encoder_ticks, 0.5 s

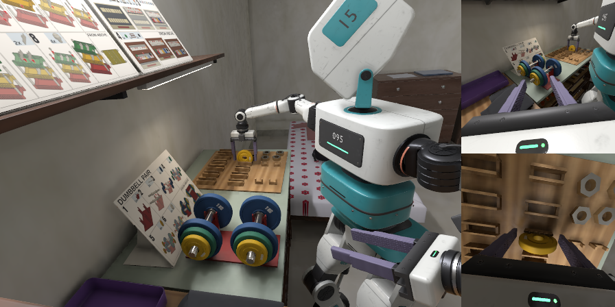R joints 97 106 -107 76 91 -80 -89, 225 -711 49, 0 0 -100, -85 52 0, 112. L joints 79 116 -85 123 -15 60 -88, 325 285 285, 36 -88 -30, -93 -38 0, 64. Torso joints 352. Base. Camera 638 640 695, -22 -89 -40, -96 28 -10
3150,3259,830,2910,3079,1143,1035,112,2945,3370,1077,3446,1876,2733,1046,64,352,0,0,2048

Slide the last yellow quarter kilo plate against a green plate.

3148,3258,820,2908,3084,1157,1034,79,2945,3370,1077,3446,1876,2733,1046,64,352,0,0,2048
